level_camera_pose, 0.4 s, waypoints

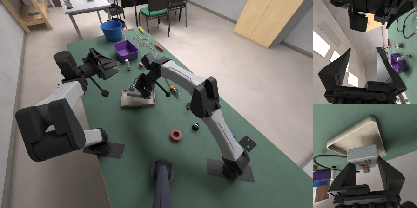R -63 576 502, -56 82 10, -22 -3 -98, 59. L -185 376 489, 75 2 66, -35 86 38, 75. Camera 1436, 0 81 59, 100 0 0
R484644376444582510478497402059 L454594372575502566465586538075

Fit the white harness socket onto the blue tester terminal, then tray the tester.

R481650377443582510481498402049 L454594372575502566465586537075
